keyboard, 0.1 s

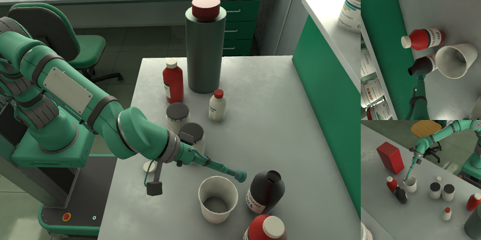R 125 544 261, 80 60 -3, -60 79 10, 40. Camera 746, -4 77 64, 100 5 0

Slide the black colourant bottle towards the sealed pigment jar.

> d1 s1
